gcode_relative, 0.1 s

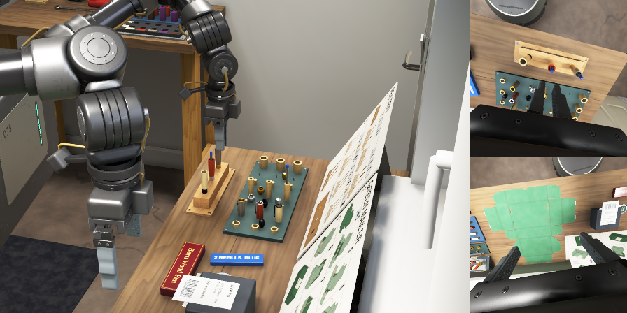R 456 -425 384, 0 0 -100, 0 100 0, 110. L 471 334 144, 2 -1 -100, 12 99 0, 15. Base. Camera 726 -1231 1022, -12 86 -50, 99 14 1

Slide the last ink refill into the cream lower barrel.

T2 G91 G1 X23.2 Y-3.1 Z0.0
